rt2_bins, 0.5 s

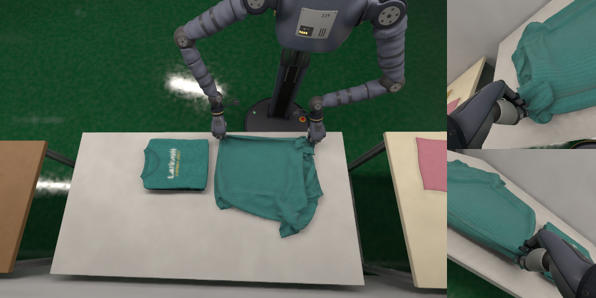R 404 -318 852, 12 11 -99, 97 20 14, 0, tips 16 45 125, 21 56 127, 3 49 126, -13 47 122, -28 48 109. L 347 136 843, 1 0 -100, -93 -37 0, 0, tips 15 -39 125, 22 -52 126, 4 -49 125, -13 -47 122, -27 -49 109. Base. Camera 909 -145 2107, -32 -12 -94, -19 98 -6

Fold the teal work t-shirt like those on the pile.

0 128 128 128 128 128 128 255 128 128 128 128 128 128 128 128 128 128 128 128 128 128 128 121 151 158 128 130 116 255 128 128 128 128 128 128 128 128 128 128 128 128 128 128 128 128 128 128
